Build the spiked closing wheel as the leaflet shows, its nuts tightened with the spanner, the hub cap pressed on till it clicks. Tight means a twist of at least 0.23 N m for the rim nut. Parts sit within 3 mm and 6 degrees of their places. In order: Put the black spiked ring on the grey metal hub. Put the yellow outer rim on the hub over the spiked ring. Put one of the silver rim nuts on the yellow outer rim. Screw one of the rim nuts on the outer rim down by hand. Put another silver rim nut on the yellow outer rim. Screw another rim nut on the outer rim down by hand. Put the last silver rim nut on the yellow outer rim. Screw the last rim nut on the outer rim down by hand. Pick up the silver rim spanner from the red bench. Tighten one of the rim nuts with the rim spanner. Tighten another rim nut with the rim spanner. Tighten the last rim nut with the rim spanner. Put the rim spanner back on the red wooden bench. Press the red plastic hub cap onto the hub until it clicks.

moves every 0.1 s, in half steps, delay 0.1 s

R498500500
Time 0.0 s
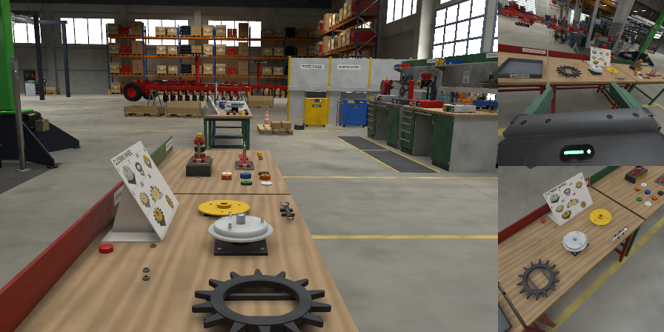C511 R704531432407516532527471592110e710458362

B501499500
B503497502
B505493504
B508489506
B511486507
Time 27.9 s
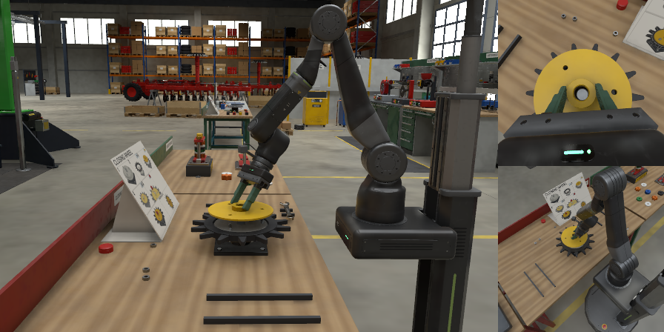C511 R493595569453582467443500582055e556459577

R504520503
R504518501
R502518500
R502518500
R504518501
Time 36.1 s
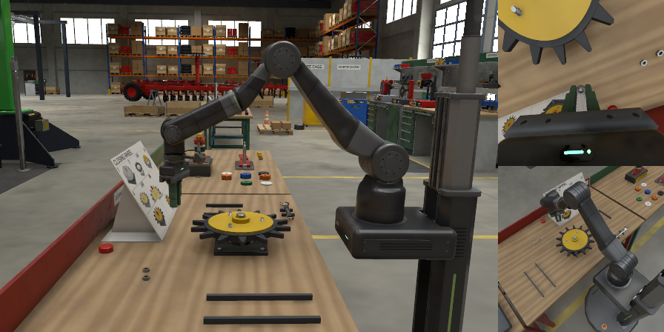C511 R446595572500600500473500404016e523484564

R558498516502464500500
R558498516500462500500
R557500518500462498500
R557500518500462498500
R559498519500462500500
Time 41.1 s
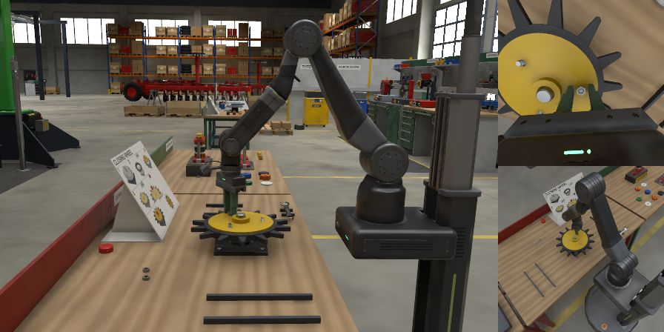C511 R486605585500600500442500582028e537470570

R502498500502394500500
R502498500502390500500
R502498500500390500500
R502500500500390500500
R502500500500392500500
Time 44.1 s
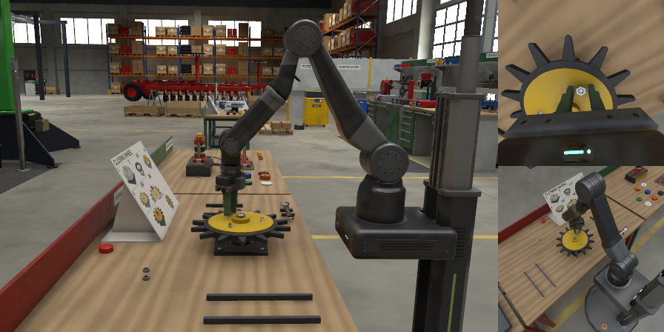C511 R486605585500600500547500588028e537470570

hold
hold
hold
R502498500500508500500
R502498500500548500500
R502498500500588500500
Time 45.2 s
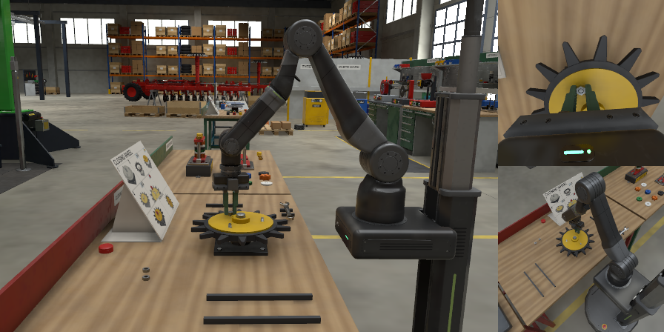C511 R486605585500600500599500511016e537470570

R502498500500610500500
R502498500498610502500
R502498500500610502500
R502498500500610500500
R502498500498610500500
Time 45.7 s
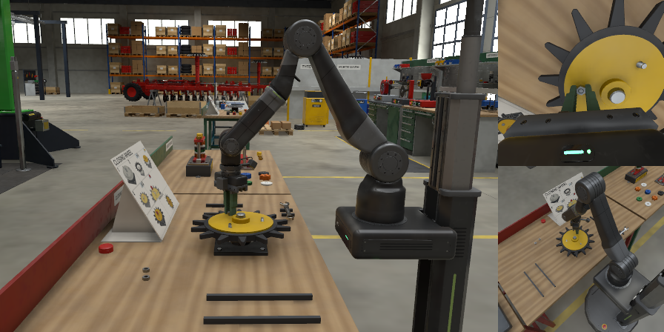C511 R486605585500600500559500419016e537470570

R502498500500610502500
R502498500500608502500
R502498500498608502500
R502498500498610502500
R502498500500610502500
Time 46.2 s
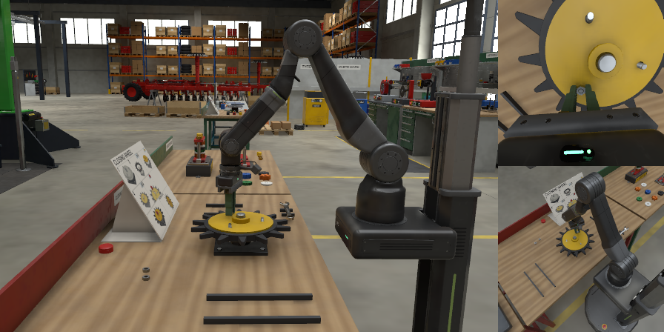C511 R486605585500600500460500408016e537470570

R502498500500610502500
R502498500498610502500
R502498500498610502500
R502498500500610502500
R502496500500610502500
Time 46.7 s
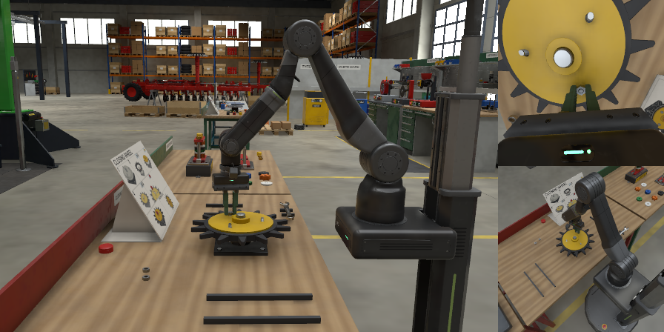C511 R486605585500600500401500488016e537470570

R502496500498608502500
R502496500498606502500
R502496500500590502500
R502496500500566500512
R502496500500536500500
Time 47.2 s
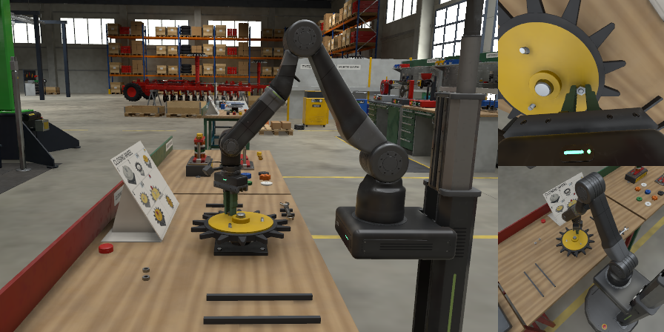C511 R486605585500600500435500576016e537470570

hold
hold
hold
hold
hold
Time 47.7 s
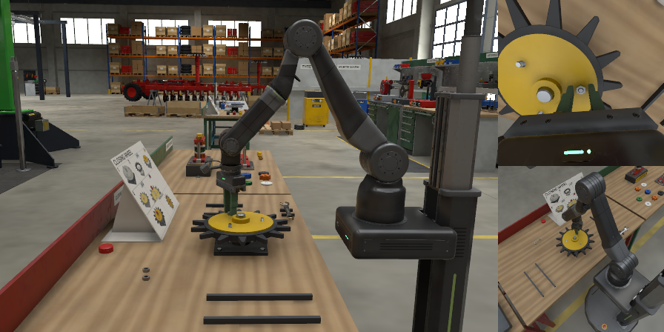C511 R486605585500600500448500585028e537470570

hold
R502500498500454500500
R502500500500408500500
R502498500500392500500
R502498500500390500500
R502498498500390500500
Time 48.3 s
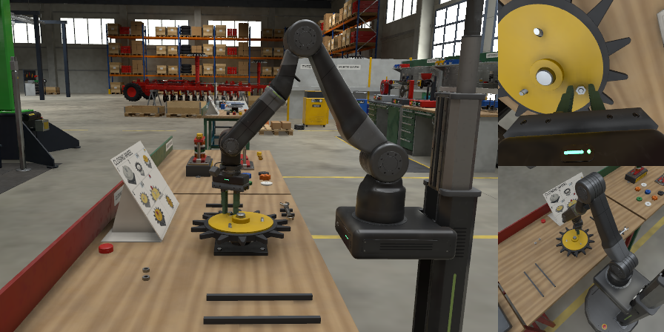C511 R486605585500600500407500536028e537470570

R502500500500390500500
R502498500500390500500
R500498500500392500500
R500498500502392500500
R502500500502390500500
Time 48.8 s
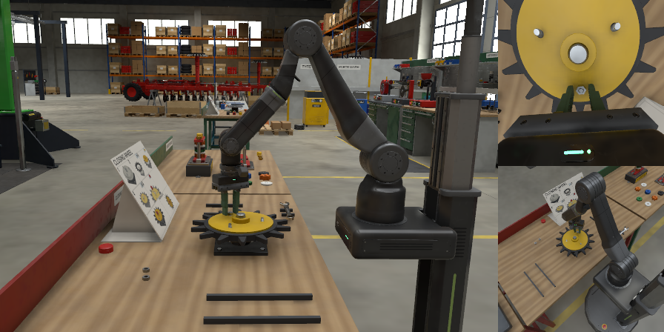C511 R486605585500600500422500438028e537470570

R502500498500390500500
R502498500500390500500
R502498500500390500500
R502498500502390500500
R502498500502392500500
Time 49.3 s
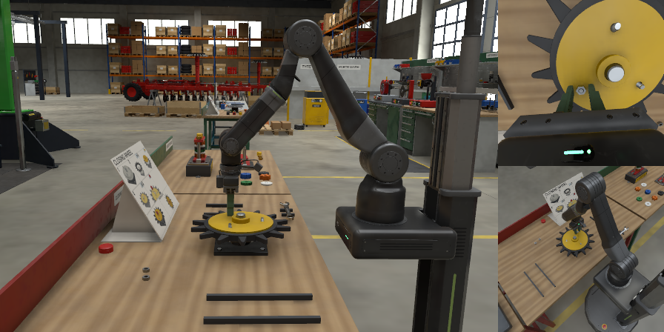C511 R486605585500600500515500401028e537470570

R502498498500392500500
R502500500500390500500
R502500500502390500500
R502498500502390500500
R502498498500390500500
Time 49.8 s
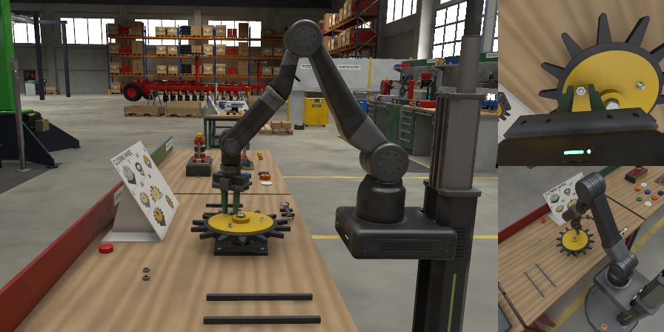C511 R486605585500600500593500463028e537470570

R502498500500390500500
R502500500502390500500
R502498500502392500500
R502498498500394500500
R500498500500410500500
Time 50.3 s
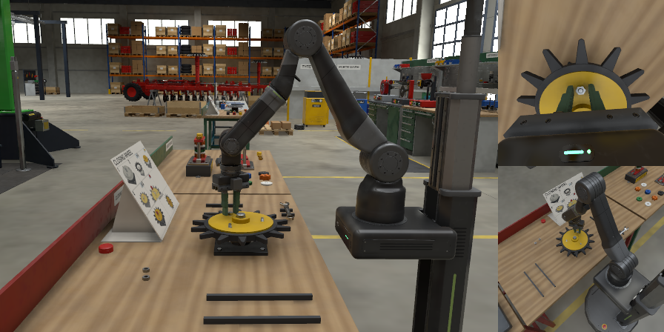C511 R486605585500600500579500561028e537470570

R500500500500434500500
R502500500500464500500
hold
hold
R502498500500500500472
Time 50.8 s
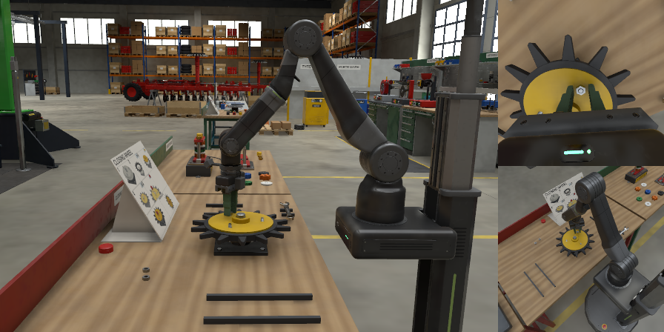C511 R486605585500600500548500588028e537470570

hold
hold
hold
R502498500500508500500
R502498500500548500500
R502498500500588500500
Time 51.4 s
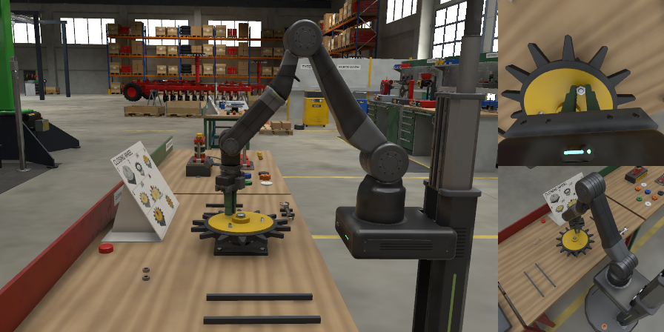C511 R486605585500600500549500587016e537470570

R502498500500606500500
R502498500500608500500
R502498500500610502500
R502498500500610500500
R502498500500610500500
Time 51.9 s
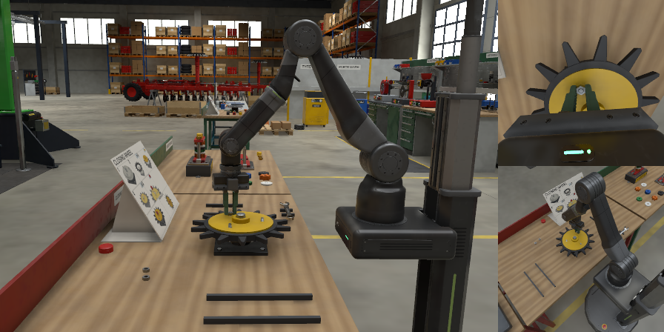C511 R486605585500600500599500510016e537470570

R502498500500610500500
R502498500500610500500
R502498500500608502500
R502498500500608502500
R502498500500610502500
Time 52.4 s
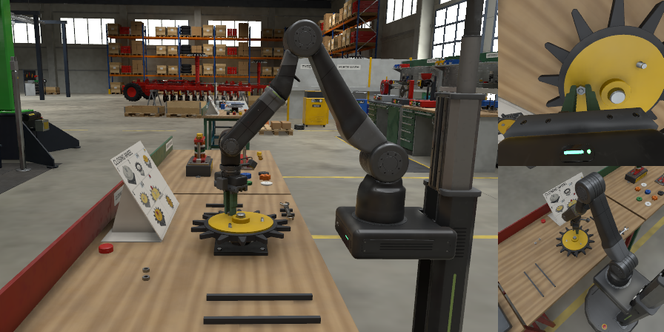C511 R486605585500600500559500419016e537470570

R502498500500610502500
R502498500498610502500
R502498500498610502500
R502498500498610500500
R502498500498610500500
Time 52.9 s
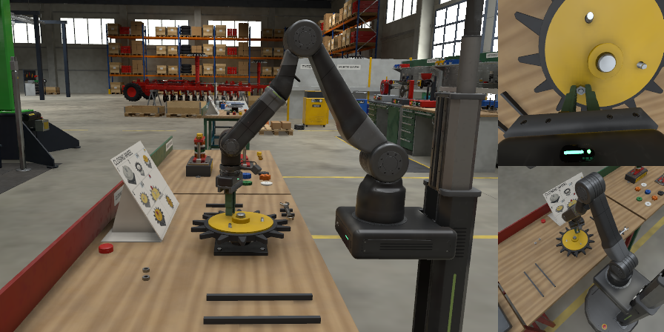C511 R486605585500600500460500408016e537470570

R502498500500610502500
R502496500500610502500
R502496500498610502500
R502496500498608502500
R502496500500608502500
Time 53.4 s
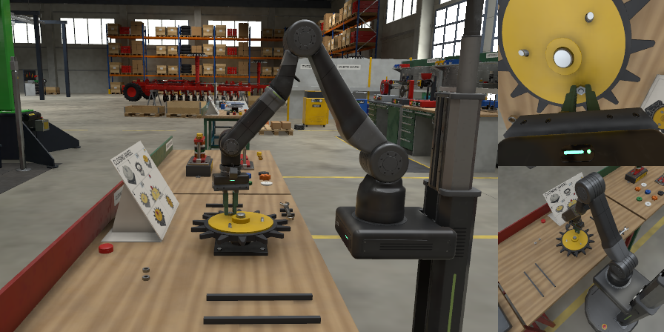C511 R486605585500600500401500489016e537470570

R502496500500610500500
R502496500500606502500
R502496500500588502500
R502496500500566502512
R502496500500538502500
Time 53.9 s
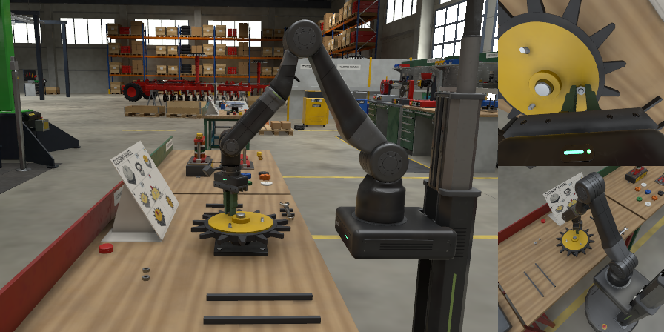C511 R486605585500600500434500575016e537470570

hold
hold
hold
hold
hold
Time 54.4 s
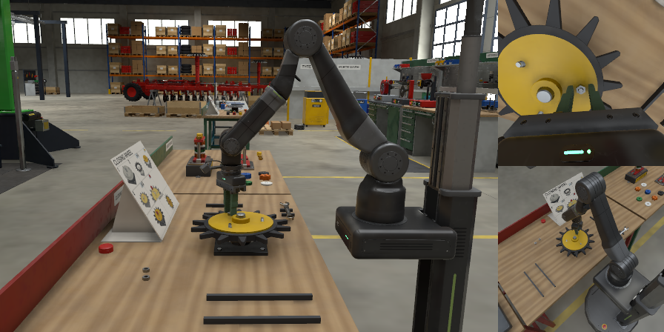C511 R486605585500600500448500585028e538470570

hold
R502500500500454500500
R502498500500408498500
R502498498500392498500
R502498498500390500500
R502500500500390502500
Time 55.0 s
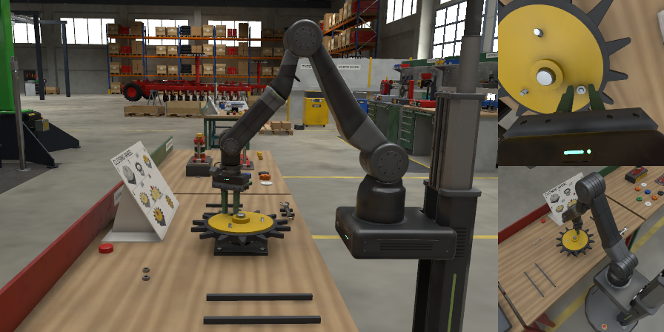C511 R486605585501600500407501536028e537470570

R500500500500390500500
R502498500502390500500
R502498500502390500500
R502498500500390500500
R502500500500390500500
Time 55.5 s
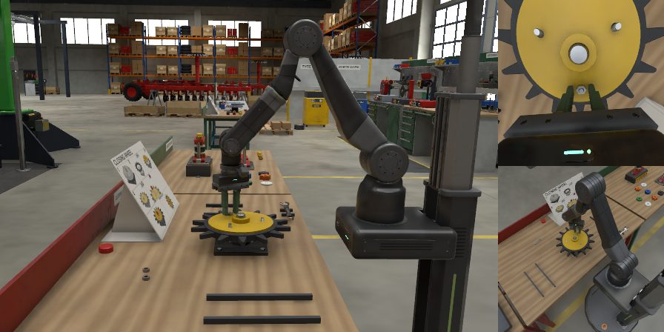C511 R486605585500600500422500437028e538470570

R502498500500392500500
R502498498502392500500
R500498498502390500500
R502498500502390500500
R502500500500390500500
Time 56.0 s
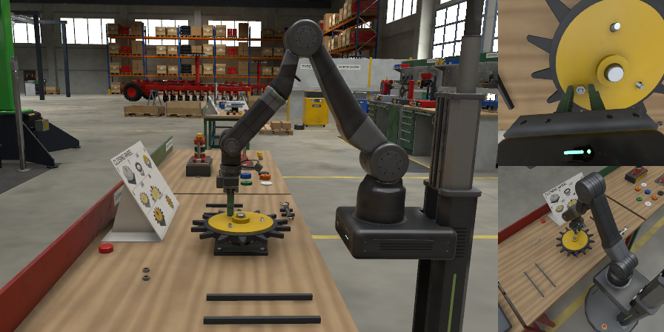C511 R486605584500600500515500401028e538470570

R502500500500390498500
R502498500502390500500
R502498500502390500500
R502498500500392500500
R500500500500392500500
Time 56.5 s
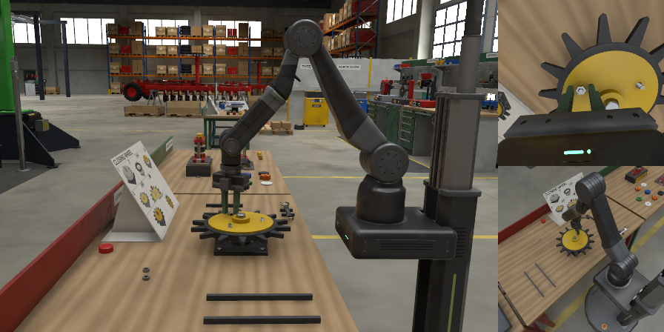C511 R486605585500600500593500463028e538470570

R502498500502390500500
R502498498502390500500
R502498498500390500500
R502500500500394500500
R502500500500412500500
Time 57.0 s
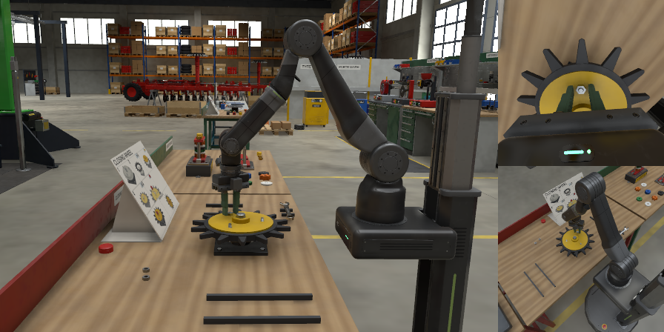C511 R486605585500600500579500561028e537470570

R502498500500434500500
R502498500500464500500
R502498500500488500500
hold
R500498500500500500472
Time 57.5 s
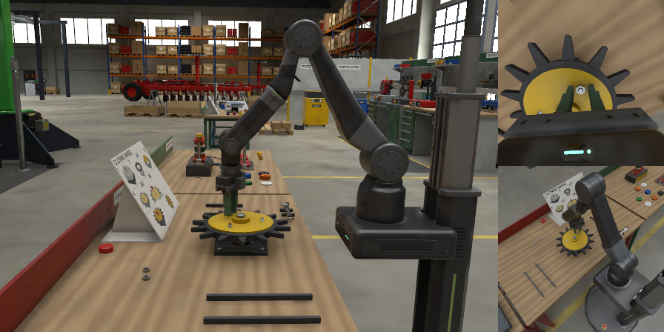C511 R486605585500600500547500588028e537470570

hold
hold
hold
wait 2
R502500500500508502500
R502500500500546502500
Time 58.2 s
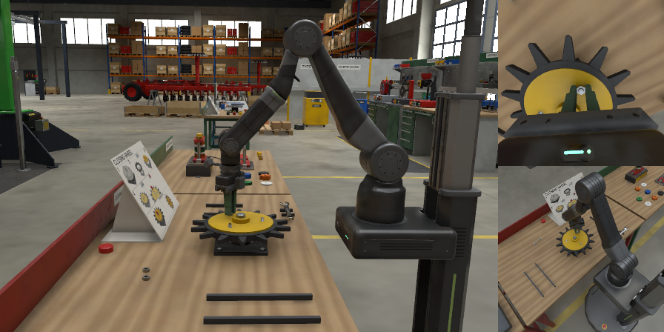C511 R486605585501600500547500588016e537470570

R502500500500588500500
R502500500500606500500
R502500500500608500500
R502500500500610500500
R502500500500610500500
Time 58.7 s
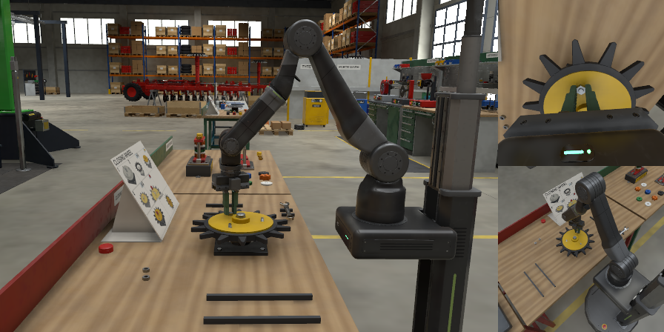C511 R486605585500600500595500531016e537470570

R502500500500610500500
R502498500500610502500
R502498500500608502500
R502498500500608502500
R502498500500610502500
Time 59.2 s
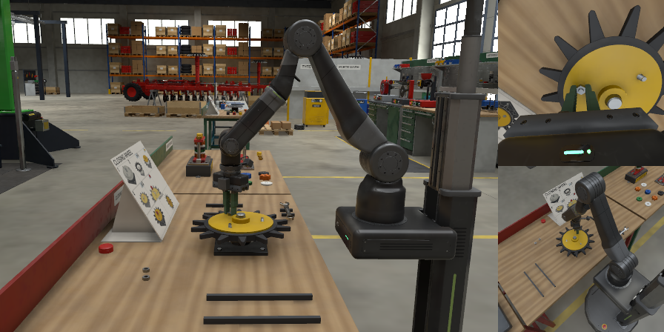C511 R486605585500600500575500434016e537470570

R502498500500610502500
R502498500500610502500
R502498500500610502500
R502498500500608502500
R502498500500608502500
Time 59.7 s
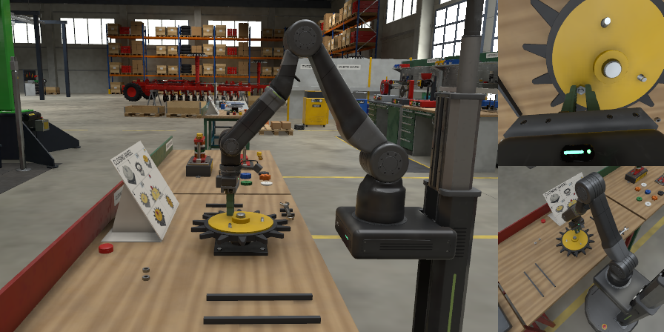C511 R486605585500600500480500402016e537470570

R502498500498610502500
R502498500498610502500
R502498500500610502500
R502498500500610502500
R502498500500608502500
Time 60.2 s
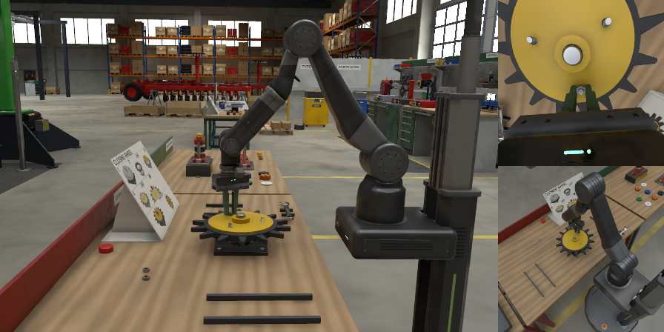C511 R486605585500600500406500467016e537470570

R502498500500608502500
R502498500498610502500
R502498500498606502500
R502498500500586502500
R502498500500562500500
